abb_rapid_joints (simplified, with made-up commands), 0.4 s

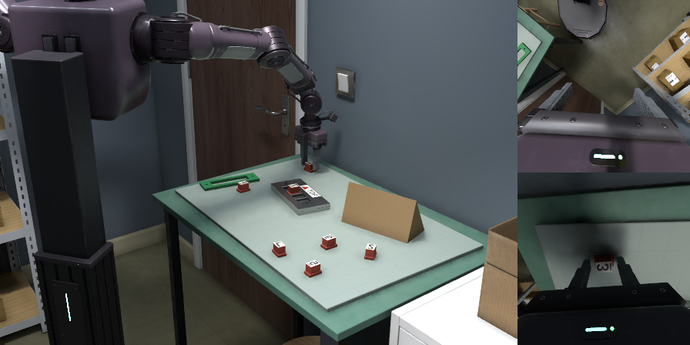R joints 80 37 -126 41 -53 24 -39, 569 -447 36, 0 0 -100, -59 -81 0, 48. L joints -8 134 30 129 -69 43 154, 364 253 408, 0 0 -100, 0 100 0, 110. Torso joints 920. Base. Camera -1292 -891 797, 88 29 -38, 31 -95 -2
T_ROB_R: MoveAbsJ [79.7,37.0,-126.2,41.4,-52.7,24.0,-38.7], v10, fine, tool0;
T_ROB_R: g_MoveTo 47.6;
T_ROB_L: MoveAbsJ [-8.5,134.5,30.5,129.3,-69.0,43.0,153.5], v10, fine, tool0;
T_ROB_L: g_MoveTo 110.0;
Set_torso [919.8];
Set_base [0.0,0.0,0.0];

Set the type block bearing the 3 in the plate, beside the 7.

T_ROB_R: MoveAbsJ [79.6,37.0,-126.3,41.2,-52.8,24.2,-38.8], v10, fine, tool0;
T_ROB_R: g_MoveTo 0.0;
Set_base [0.0,-0.1,0.0];
